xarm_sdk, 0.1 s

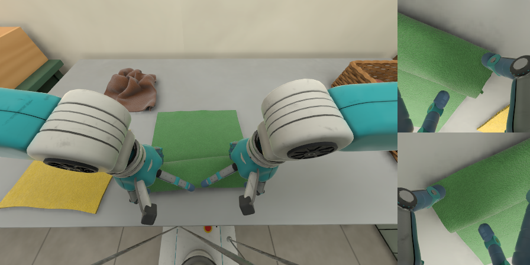R 275 -101 61, 12 5 -99, 92 36 13, 57, tips 0 -35 123, 95 0 110, 0 35 124, -93 0 111. L 261 108 59, 12 -4 -99, -95 30 -13, 56, tips 0 35 123, 96 0 108, 0 -35 124, -95 0 110. Base. Head 0 54. Camera 149 0 394, 58 0 -81, 0 -100 0
right.set_servo_cartesian([275.0, -101.2, 60.7, 172.7, -0.1, 111.4])
right.set_gripper_position(385)
right.move_thumb(0.0, -35.4, 123.3)
right.move_index(95.2, 0.0, 109.5)
right.move_middle(0.0, 35.2, 123.6)
right.move_ring(-93.2, 0.0, 111.2)
left.set_servo_cartesian([261.0, 108.2, 59.3, -172.8, 0.1, -107.4])
left.set_gripper_position(378)
left.move_thumb(0.0, 35.0, 123.3)
left.move_index(96.2, 0.0, 108.1)
left.move_middle(0.0, -34.5, 123.6)
left.move_ring(-94.8, 0.0, 109.8)
base.move(0.0, 0.0, 0.0)
head.move(-0.1, 54.4)

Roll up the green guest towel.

right.set_servo_cartesian([279.4, -101.2, 60.5, 173.3, -0.9, 111.1])
right.set_gripper_position(431)
right.move_thumb(0.0, -38.7, 123.2)
right.move_index(96.8, 0.0, 108.0)
right.move_middle(0.0, 38.9, 123.6)
right.move_ring(-96.0, 0.0, 108.5)
left.set_servo_cartesian([264.4, 108.1, 59.1, -173.1, -0.5, -106.9])
left.set_gripper_position(423)
left.move_thumb(0.0, 38.5, 123.3)
left.move_index(96.3, 0.0, 108.0)
left.move_middle(0.0, -38.1, 123.6)
left.move_ring(-96.8, 0.0, 107.9)
